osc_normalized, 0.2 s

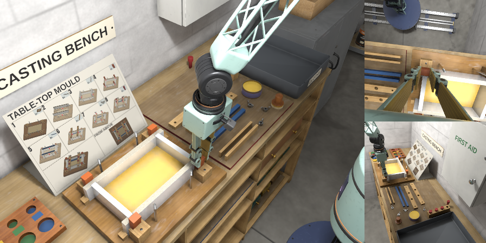R 523 382 121, 9 -1 -100, 2 100 0, 28. Camera 85 977 996, 47 -54 -70, -76 -65 0

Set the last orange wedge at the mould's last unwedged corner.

[-0.001, -0.002, -0.058, 0.000, 0.000, 0.000, 0.75]
